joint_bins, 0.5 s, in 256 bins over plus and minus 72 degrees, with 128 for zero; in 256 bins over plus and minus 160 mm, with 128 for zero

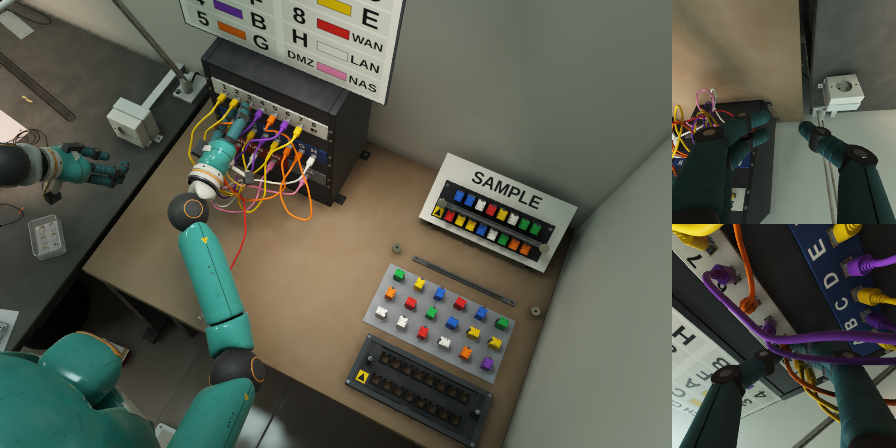R joints 55 2 -30 79 -42 -46 -88, 685 44 291, 99 12 5, -2 54 -84, 12, tips 0 -7 144, 12 11 143, -12 33 147. L joints 68 82 -62 127 54 -60 -29, 500 253 198, 62 -11 -77, 19 98 1, 31, tips 0 25 145, 12 -24 147, -12 -23 147. Torso joints 480. Base. Camera 162 -395 1171, 40 17 -90, 46 -89 3

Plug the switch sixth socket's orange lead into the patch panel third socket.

125 128 126 137 129 123 124 1 128 128 128 128 128 128 128 128 128 128 129 128 129 128 128 129 63 128 128 128 128 128 128 128 128 128 128 128 128 128
